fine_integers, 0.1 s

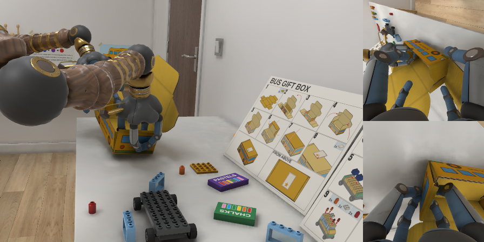R 653 -191 41, 18 29 -94, 65 69 33, 8, tips 0 -13 177, 15 4 173, 1 14 174, -11 -5 174. L 617 19 159, 8 -72 -69, -66 48 -58, 124, tips 0 82 179, 63 0 179, 0 -61 179, -91 0 179. Base. Camera 190 -1131 371, 53 82 -23, 84 -53 6
65267,-19120,4133,11044,28292,5251,775,0,-1347,17696,1517,435,17251,137,1388,17379,-1140,-537,17427,61720,1854,15861,10003,-25245,11223,12362,0,8230,17894,6272,-6,17875,-14,-6092,17881,-9127,-33,17870,0,0,0

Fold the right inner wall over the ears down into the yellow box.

65253,-19123,4166,11045,28288,5301,0,0,419,16495,117,-366,16351,-262,-511,16079,957,-6,16006,61805,1485,15675,10010,-25241,11228,11947,0,8215,17887,5773,-6,17875,-14,-5593,17881,-9105,-49,17844,-1,9,-4
